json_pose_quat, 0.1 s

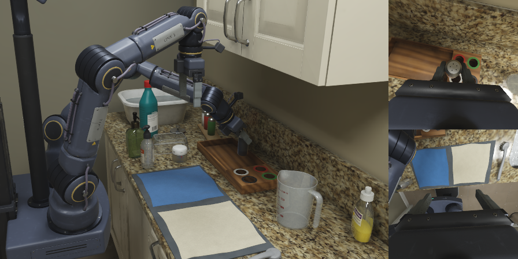R 413 -169 379, 0 0 -100, 0 -100 0, 110. L 683 -23 161, 66 10 -74, 14 -99 -1, 37. Base. Camera 3 -1282 717, 34 88 -35, 94 -35 2
{"right": {"position": [0.413, -0.169, 0.379], "rotation": [0.000, -1.000, 0.000, 0.001], "gripper": 0.110}, "left": {"position": [0.683, -0.023, 0.161], "rotation": [0.029, -0.932, -0.063, -0.357], "gripper": 0.037}, "base": [0.000, 0.000, 0.000]}

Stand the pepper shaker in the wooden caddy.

{"right": {"position": [0.413, -0.168, 0.379]}, "left": {"position": [0.676, -0.076, 0.144], "rotation": [0.010, -0.933, -0.021, -0.358], "gripper": 0.001}, "base": [0.000, 0.000, 0.001]}
